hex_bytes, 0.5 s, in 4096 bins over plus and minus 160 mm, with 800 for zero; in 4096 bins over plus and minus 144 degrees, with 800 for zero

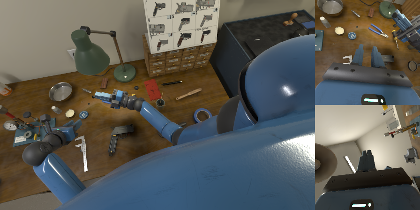R -309 643 385, -95 -29 9, -30 89 -35, 2. L -385 645 233, 0 70 71, 99 -8 7, 26. Base. Head -29 63. Camera 872, 0 89 46, 100 0 0

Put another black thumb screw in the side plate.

7CB8F883880D7F7819FF5B739C6AC065B7D56D6B8B800800800800800
